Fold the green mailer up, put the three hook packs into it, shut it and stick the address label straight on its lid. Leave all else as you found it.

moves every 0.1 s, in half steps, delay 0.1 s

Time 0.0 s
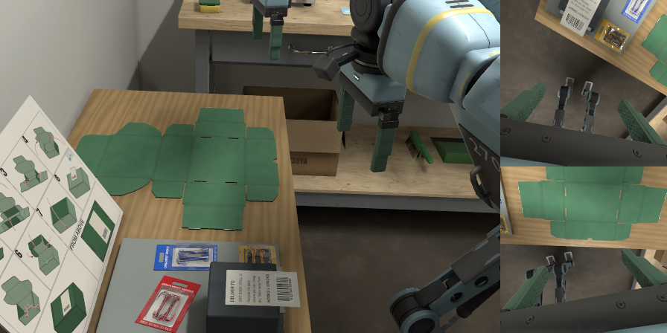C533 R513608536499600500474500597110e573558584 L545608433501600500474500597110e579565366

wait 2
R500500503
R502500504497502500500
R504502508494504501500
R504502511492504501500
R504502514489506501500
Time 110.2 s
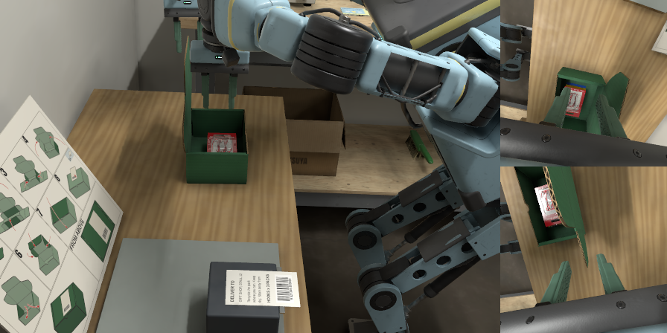C533 R470629580504598479400503498040e530581636 L486631509502600506400502498040e530576444

R497502500 L422500498513500497500e481514533
R497502500501498498500 L442504507508500499500e482510534
L474504507
hold
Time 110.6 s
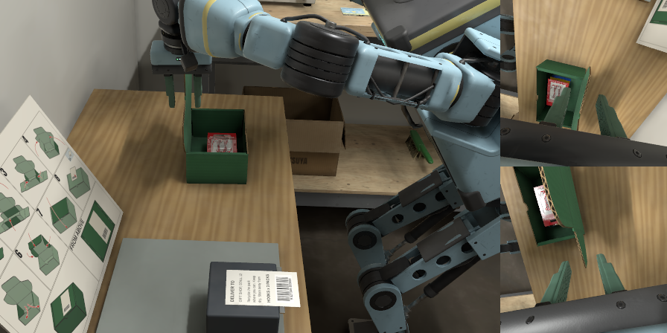C533 R469629581505598480400504497040e530581635 L472630508505599514400505498040e527579449

R501498498
hold
L499500502
R500504500 L499502502
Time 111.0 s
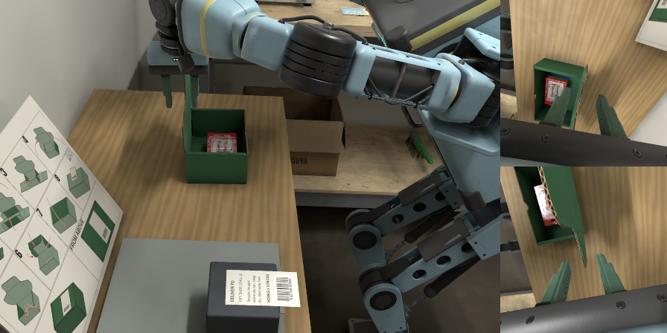C533 R469629580505598480400504497040e530581635 L472631508504599514400504498040e527579449

R503516497 L500514503
R505530494499502502480e499504504 L502530504500500500480
R504536493 L502536504
R501532493 L502534504
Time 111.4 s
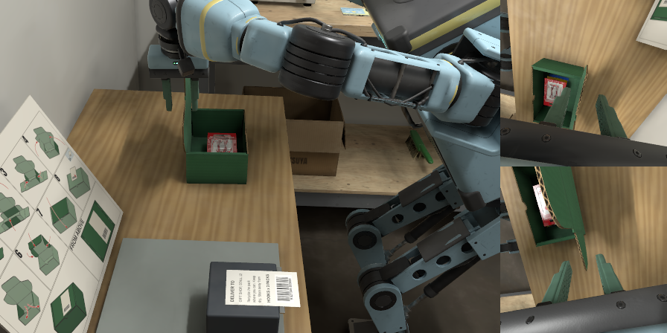C533 R470633579504598479400504498023e530582636 L472635509504599514400504498029e527581449

R501532493 L502532504
R501530493 L502530504
R503520497 L500520503
hold
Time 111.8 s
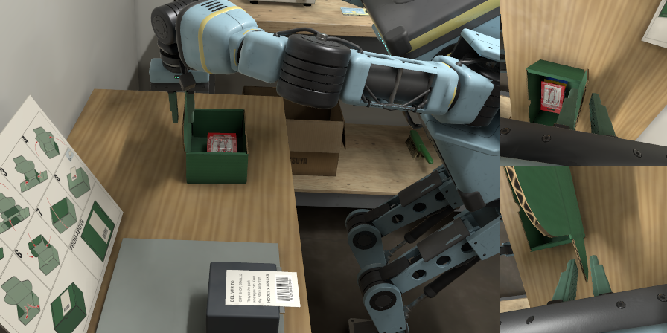C533 R470640578504598479400504498020e529585636 L473641510504599514400504498020e526584449

hold
R500500500500500500480 L500498500500500500480
hold
L500500500
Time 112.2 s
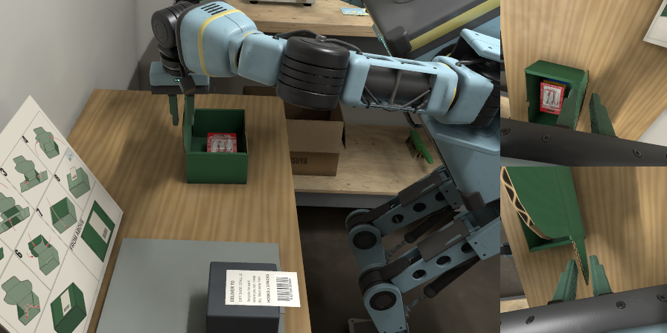C533 R470640578504598479400503498010e529585636 L473641510504599514400504498007e526584449

hold
R500500500500502500500 L500500500500498500500
R504498498500516500500 L503500500500486500500
R507498498501530498500 L506500499499470502500
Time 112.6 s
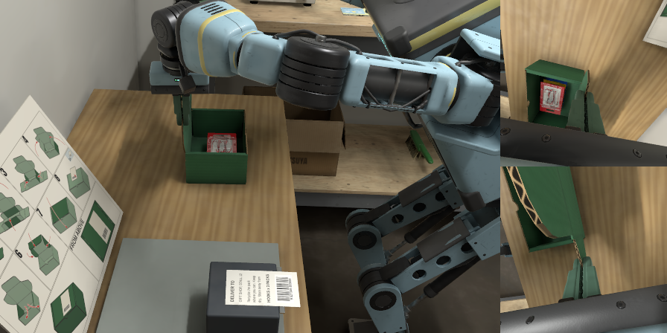C533 R470640578503598479400503500002e529585637 L473641510504599514400504496002e526584449

R508498496501536498500 L507500498499464502500
R509500495501538498500e510484510 L506500499499462502500
R508500494501538498500 L504500501498462499500
R508500494501538498500 L506500502498462499500
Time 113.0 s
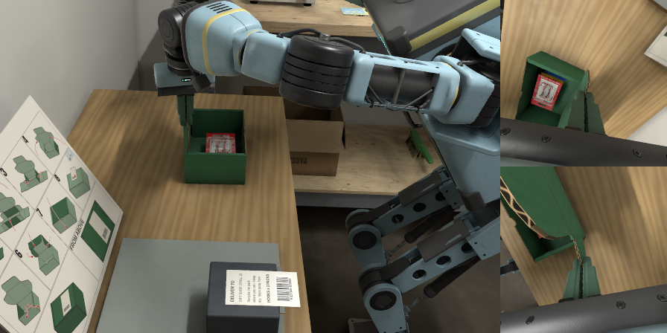C533 R472640577498598480404503526002e531582639 L474641510500599513405504470002e527582447

R508500494503538500500 L506500502499464502500
R506500492503540500500 L505500504499464502500e506482499
R508500491501540498500 L503500505499462502500
R506500492501538498500 L503500505499462502500
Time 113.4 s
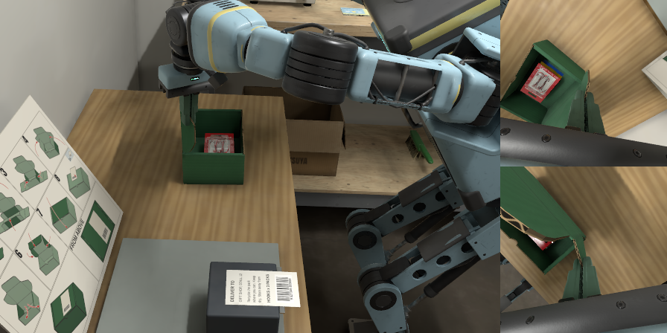C533 R473640576492598482415503553002e532580639 L475641511497599512416504446002e528579447

R506500489503538500500e504480493 L503500505499464502500
R506500489503538500500e502478488 L503500505499464502500
R506498489501538498500e500482487 L502500507500462500500
R504500488501538498500 L501498506498462499500
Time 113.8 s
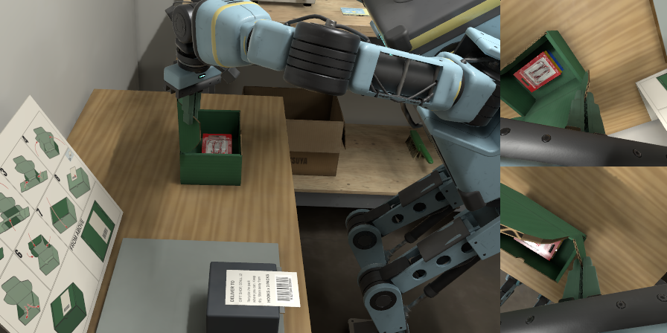C533 R475640573487598486433502574002e532576638 L477641512493599509434503425002e528577448

R503500487501538498500 L499498507497462500500
R502500488501538498500 L501500508499464502500
R502500488503538500500 L501500508499464502500
R501498486503538500500 L499500507499464502500
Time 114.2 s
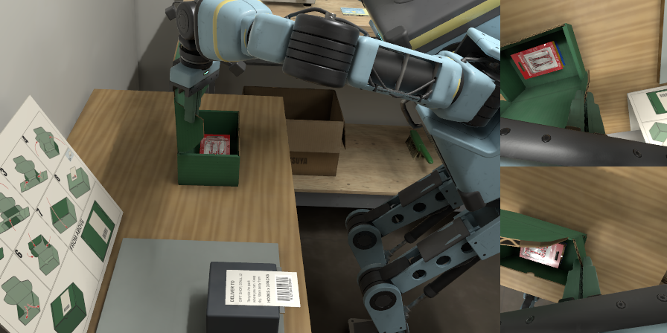C533 R475640571484598491456502590002e532574634 L477641514492599506457502410002e528575451

R500498487501540498500e496482473 L498500509499462502500
R499500486501540498500e496482471 L497500510499462502500
R499500486501538498500e496486471 L495500509499464502500
R499500486501538498500 L495500509499464502500
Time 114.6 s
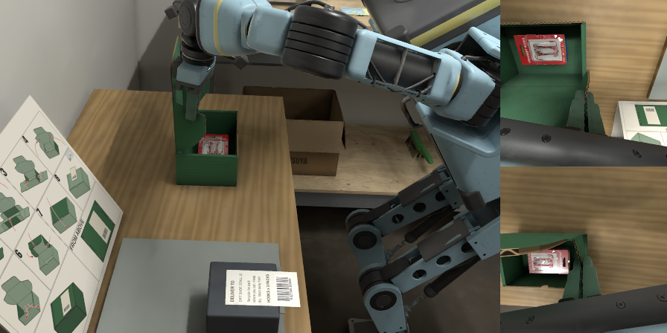C533 R475640567482598496483501599002e531570628 L476641516491600502483501401002e527573454

R499500486501538498500 L495498509499462502500
R497500487502536501500 L496500507499464502500
R505504491501524508500 L503504505500478510500
R513506497500510516500e505494512 L510506500500492518500e512478489
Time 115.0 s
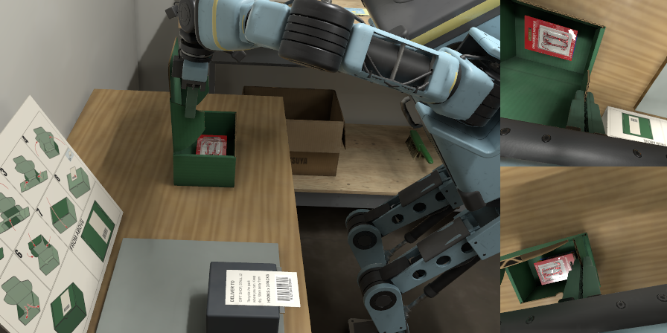C533 R474640565481598502510500600002e530569624 L476641518490599499508500400002e527572457

R517506501500500518500e507502526 L514506499501498521500
R516508503500500518500 L516506500499500520500
R514510501500500518500 L514510499499500520500
R514510501500500518500e506500515 L515510497501500521500e508496481
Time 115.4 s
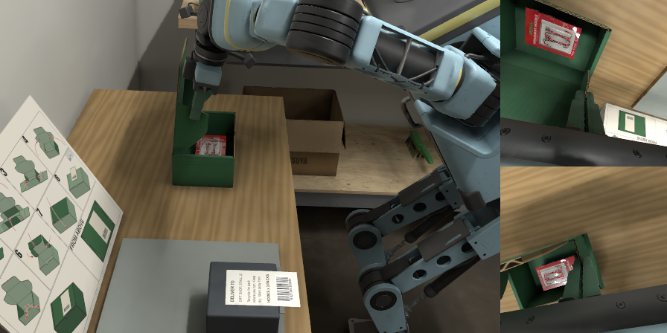C533 R478641564467594502511502599002e532568628 L479643518475597499509501400002e530568454

R516510500499502520500e500512518 L515510497499500523500e505508478
R514510501499502520500e501510514 L514512499499500523500e502508481
R514512501500500518500 L513512500501498521500e500512484
R514512501500500518500 L513512500499498520500e497518485
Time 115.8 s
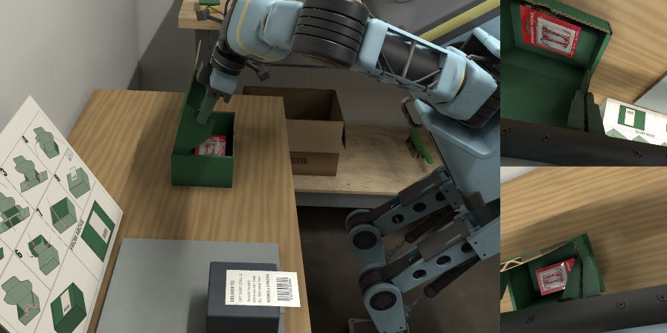C533 R481643564452588502510503599002e532569631 L482645518460592499509503400002e531569450

R513512500500502518500e496514507 L511514499499500520500
R513514500499502520500e491530511 L511514499501500521500
R512514502499500520500e492526506 L511514499501500521500
R512514502500500518500 L511514499499498520500
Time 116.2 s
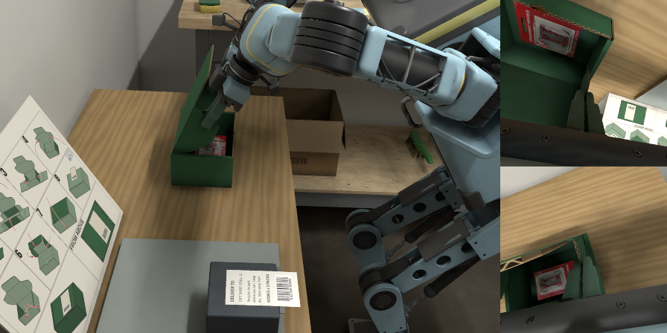C533 R483646564440580502510505599002e531573632 L484647518446584500508505400002e530571448

R512516502500502518500 L513516497499498520500
R512514502500502518500 L510516498499498520500
R510516500499500520500 L510516498498500522500
R509516502499500520500 L507516498499498523500
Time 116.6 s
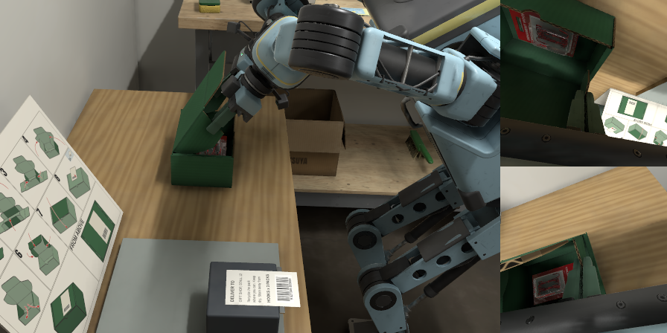C533 R486649564428570503509506599002e530576631 L487650518434575500507506400002e529574450

R509516502500502518500 L507518498501498521500
R509516502500502518500 L507518498499498520500
R507516501500500518500e489520486 L507518498499498520500
R507516501499500520500e488520480 L507518498499498520500
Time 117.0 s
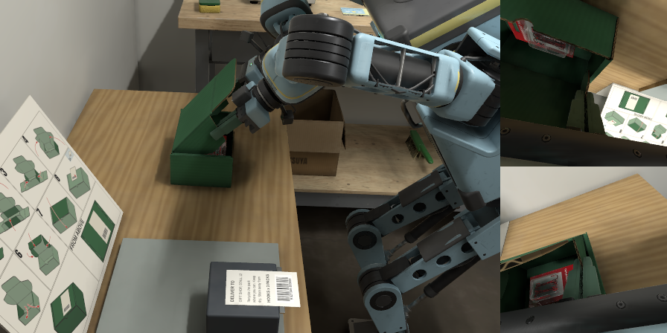C533 R487652564418558503508507599002e527581628 L488653518423564500506507400002e526578452

R507516501499500520500 L506518499501498521500
R507516501499500517500 L506518499499500520500
R506510499500500510500 L504512498500500513500e492514519
R503504500 Le497502513
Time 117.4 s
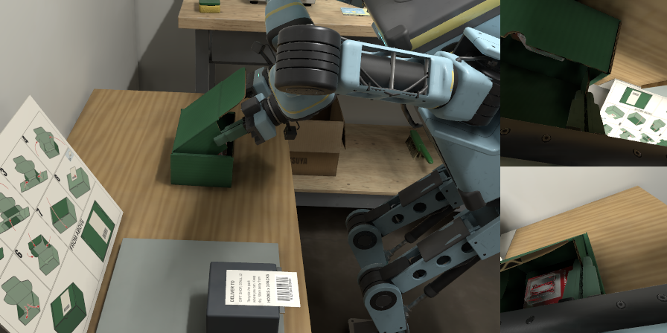C533 R489655564411546503507508599002e525586624 L490657518415553500505508400002e524583456

hold
R500500500498500499500
R500500500498500499520 L498500499500498500520
hold
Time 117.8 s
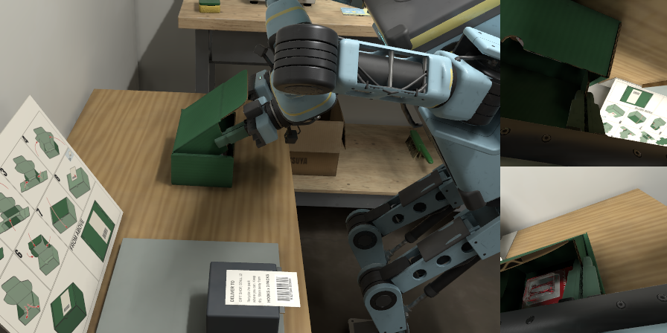C533 R489656564411545503507508599003e525586624 L490657518415552500505508400002e524583456

hold
hold
R503496500501500498500 L503498500498500499500
R516482503506496489500 L513482497495506491500
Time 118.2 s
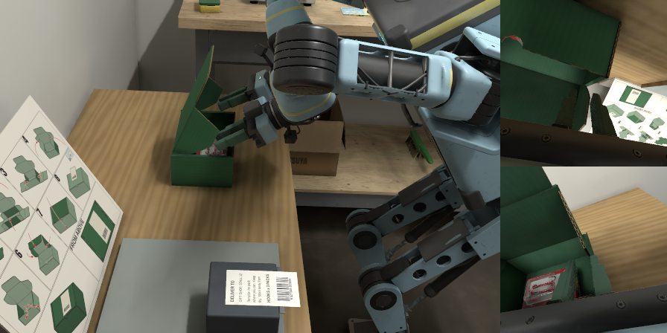C533 R489656564411546502507508599022e525585624 L490657517415552499506508401022e524583457

R527464504510492482500 L525462495490510481500
R526456503508492478500e525440526 L527452496492506478500
R519456502503498477500e527442524 L518454500496502476500
R513458500502500476500 L512458502499500476500e523470472
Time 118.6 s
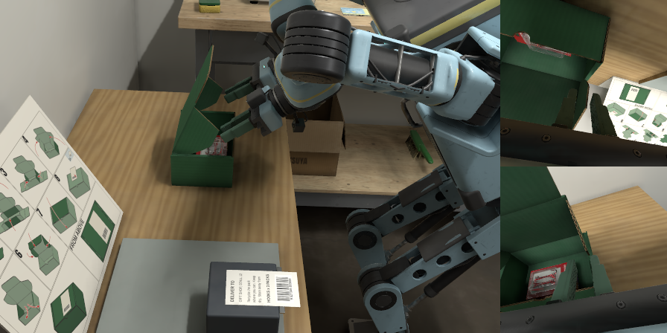C533 R494648565417556501503502600022e529575629 L494649517422562500502502400022e529572451

R511460499501500477500e522472531 L509458502501500477500e519486467
R507474498499500486500e512492523 L506472499501500486500e512496476
L503492500
hold
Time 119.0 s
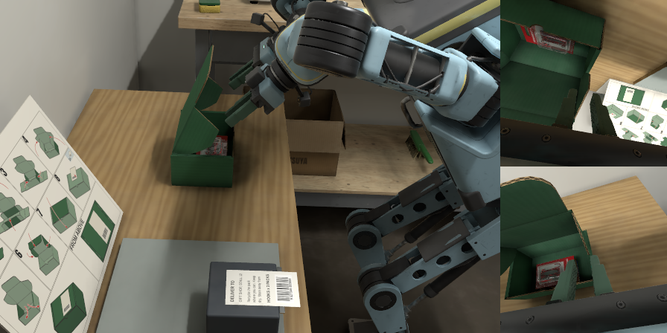C533 R496641565425567501504502600022e532571633 L496642517431572500502502400022e532571446

hold
R500486497506486499514 L501500470
R499472492513474500500e514490524 L504500439e527520432
R500466487514468501500e514498530 L504500423500500497500e537534411
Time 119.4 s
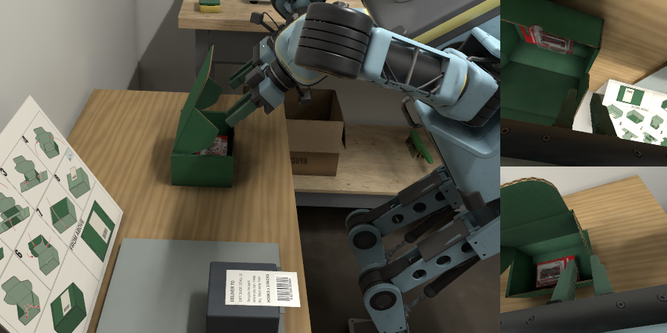C533 R495639565426567498497499600028e534570636 L496642513431572500502502400022e534572439

R500470487514468501500e516496528 L500506428501500496500e541530418
R499468492516468500500e516500528 L490512443502502488500
R499468492516468500500e516500528 L483516460505504481540
R499468492514468501500e517496527 L476518475506504477540
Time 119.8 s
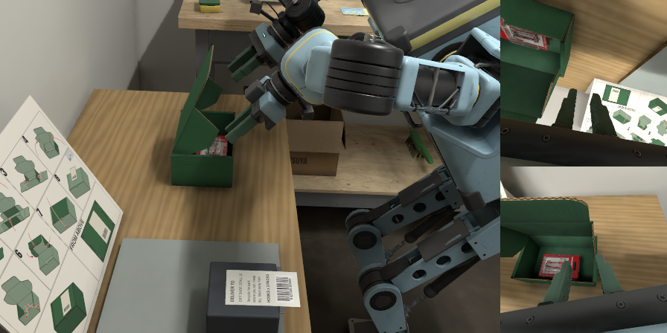C533 R496632562427567488474488596036e537570642 L495644499435576502501503400022e542577425

R499468489514468501500e515498525 L476520485507504475540
R500468490514468501500e513508526 L478520492507504475540
R500468490514466501500e511514527 L477520494507504475537
R500470490516466500500e509512523 L478520495506504477500
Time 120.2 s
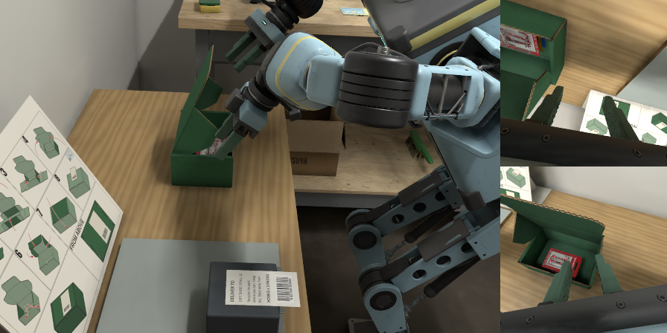C533 R496626560430568478452477585036e540571647 L490648496450586508499509400075e544579423

R500470490516468500500e510502516 L478518495506504477500
R500468490514468501500 L478518492507506475500
R500468490514468501500e510496510 L478520492507506475500
R499472489514468501500e502508510 L479520494508504478500
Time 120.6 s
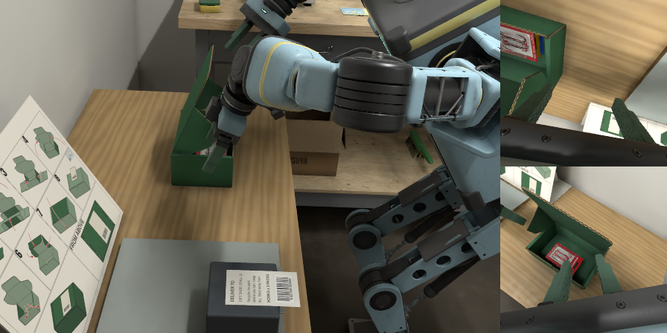C533 R496619558436571470433468567036e542570650 L485652495467593514497514401090e542581424

R496474489514468501500 L478518495506504477500
R492480488516468500500 L477518494506504477500
R489482486516468500500 L477518494506504477500
R485490483514468501500 L480522496506504477500
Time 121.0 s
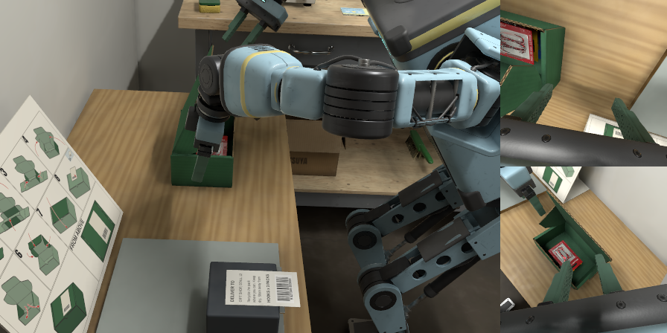C533 R495614555444575464420462546036e542570650 L481656494484597519497519402090e538586427

R481494482514468501500 L481522505506504477500
R477498481514468501500 L484530523504504483500
R475498480514468501500 L490534541503502490500
R477500481514466501500 L497528542
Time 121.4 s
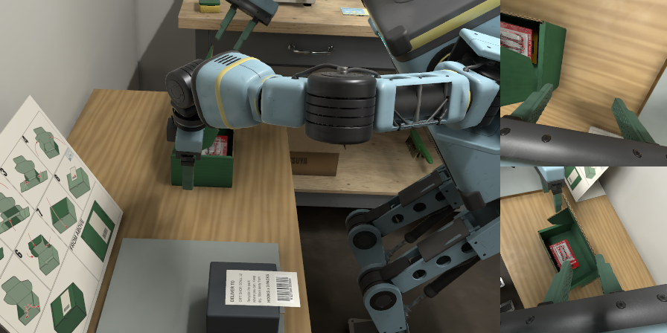C533 R490612551452578460412457521036e539571646 L477662497500597523498523403090e532591434

R480498481513470500500e485500475 L499516530501500498500
R487498487508482499500 L500506516
hold
L500500500
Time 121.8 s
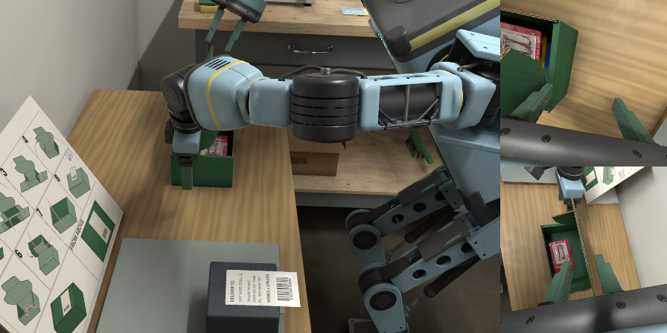C533 R487612548460582459410457502036e537571642 L477665502501597524498524403090e530592437

hold
R497504500
R489518494500500503500 L498500499
R480536486 L497498500
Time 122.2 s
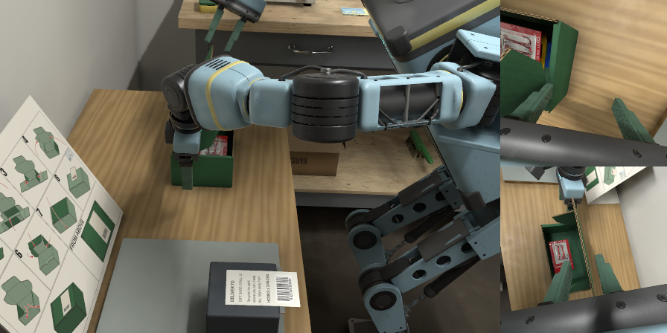C533 R486613548459582459410456502036e536572642 L477665502501597524498524403090e530592437

R478544479 L494498501
R480542481500500500464 L494500501
R487526487 L496510502
R495510496500500503500 L500518503
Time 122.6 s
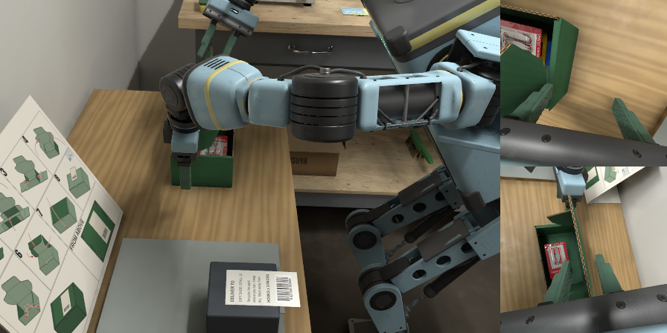C533 R482621544459581459410456502026e533576638 L476665502501597524498524403090e530593438

R506504499500502516500 L502522501
R513506500502502530500e510488510 L500522500e498504506
R516510500501500537500e510490513 L501528498
R514510501501500540500 L501532498496500499500
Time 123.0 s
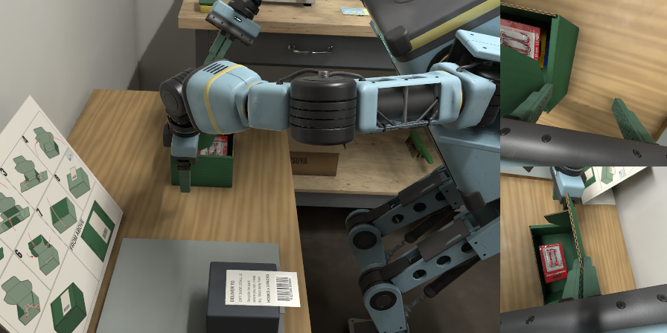C533 R484623544447575460418443502002e534575640 L476667503500597526498526404090e530593437

R513512500501500537500
R510512500501500537500
R508514499502498538500 L501530496
R508514499502498538500
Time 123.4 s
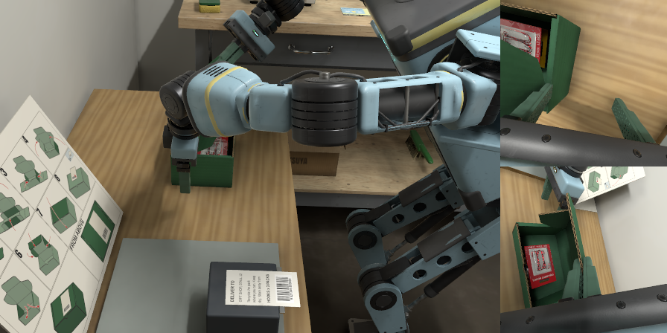C533 R487625544428557460437422502002e533579641 L476667503500596528497528404091e530594437

R508516499501498537500
R508516499501498537500
R507518498502498538500e483542486
R506518499501498537500e485540483 Le493498515
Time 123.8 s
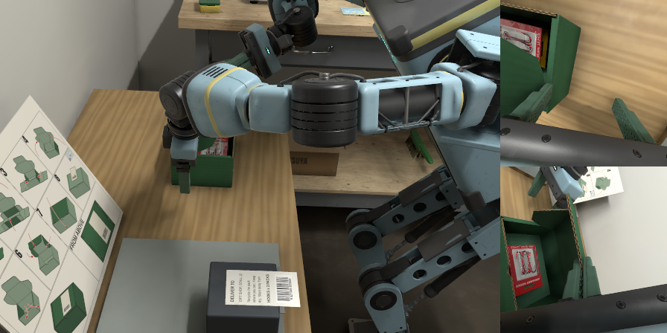C533 R489628544415535460461408501002e529589639 L476667503500596529497529404091e530594437

R506518499502498535500
R506520499502498535500
R501520498501498537500
R500520500502498538500e491546477
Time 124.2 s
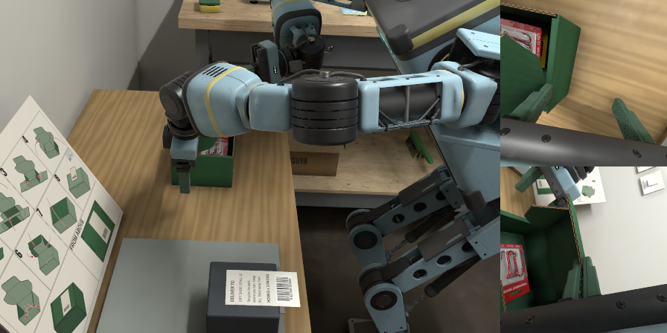C533 R491632544409511461488401501002e527599635 L476667503500596529497529404091e530594437

R498520499502500535500e491540477
R497518497502500535500e492540481
R497520497502500535500e499556492
R497520497501500537500e507572501
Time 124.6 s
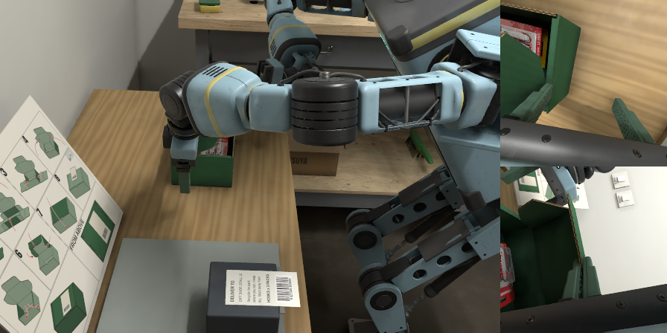C533 R492635544409485460516401500002e526609632 L476667503500596529497529404091e530594437

R496520499501500537500e512572502
R496520499502500533510e512560502
R493526499501500514507e509540502
R490530500500500490511
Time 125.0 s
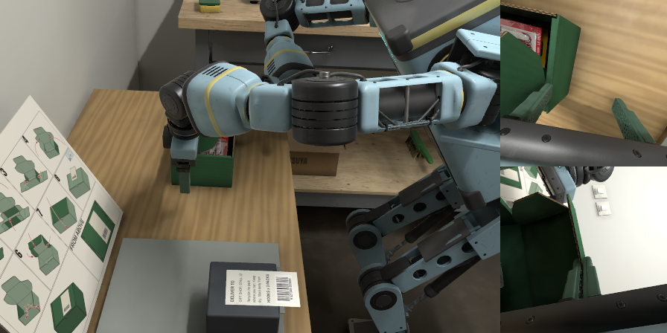C533 R492639544416463460541409499010e528622632 L476667503500596529497529404091e530594437

R488530498500500474500
R490530500501500467505
R493530499502500463500
R494526501500500459504e501484511
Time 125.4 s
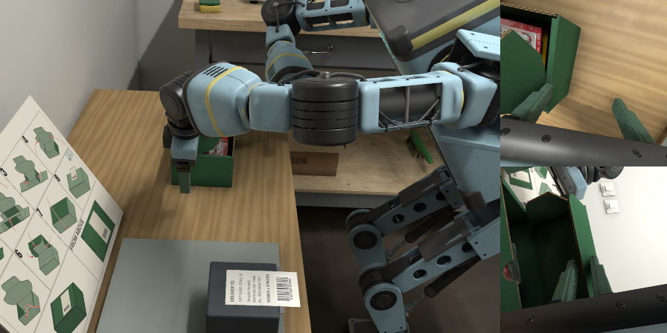C533 R491644544411478460525403500020e529622634 L476667503500596529497529404091e530594437

R497524500500500459500e500480510
R500524500500500459503e501482511
R503524500500500462500e501484511
R503522500500500462503e501480511
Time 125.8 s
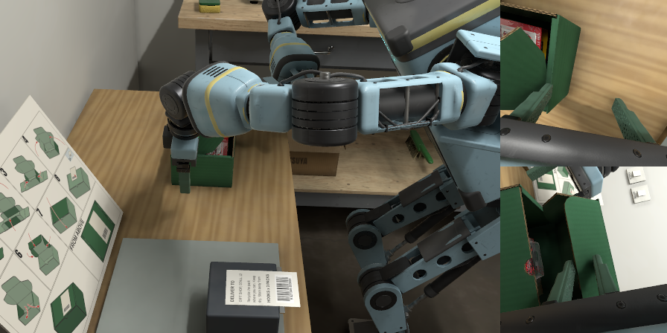C533 R491648544408503460497400500029e529618636 L476667503500596529497529404091e530594437

R503524500500500459500e501478511
R504522501500500459504e501476508
R504520501500500459500e501476511
R504520501499500460503e501474508
